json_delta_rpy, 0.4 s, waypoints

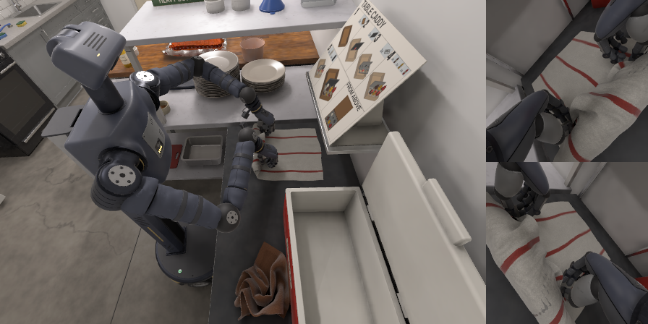R 506 52 32, -14 -3 -99, 97 21 -14, 6, tips 15 36 124, 21 57 125, 4 58 125, -12 57 121, -27 59 109. L 533 234 37, -13 5 -99, -91 38 14, 3, tips 14 -40 123, 21 -58 125, 4 -58 125, -13 -58 121, -27 -60 109. Base. Camera 407 -580 848, 0 62 -78, 99 -11 -9

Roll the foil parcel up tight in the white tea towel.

{"right": {"position": {"x": 6.2, "y": 1.3, "z": 4.0}, "rotation": {"roll": 0.3, "pitch": -1.0, "yaw": -0.1}, "grip": 0.21, "thumb": {"thumb_x": 0.0, "thumb_y": -8.0, "thumb_z": 0.2}, "index": {"index_x": 0.0, "index_y": 5.7, "index_z": 0.0}, "middle": {"middle_x": 0.0, "middle_y": 6.0, "middle_z": -0.1}, "ring": {"ring_x": 0.0, "ring_y": 7.9, "ring_z": 0.0}, "little": {"little_x": 0.0, "little_y": 6.8, "little_z": 0.0}}, "left": {"position": {"x": 2.2, "y": 1.8, "z": 0.0}, "rotation": {"roll": 0.0, "pitch": -0.1, "yaw": 0.1}, "grip": 0.25, "thumb": {"thumb_x": 1.3, "thumb_y": 14.2, "thumb_z": 2.0}, "index": {"index_x": 0.0, "index_y": -6.1, "index_z": 0.5}, "middle": {"middle_x": 0.7, "middle_y": -6.2, "middle_z": -0.2}, "ring": {"ring_x": 0.0, "ring_y": -5.5, "ring_z": 0.0}, "little": {"little_x": 0.0, "little_y": -5.4, "little_z": 0.0}}, "base": {"forward": 0.4, "left": 0.0, "turn_left": -0.1}}
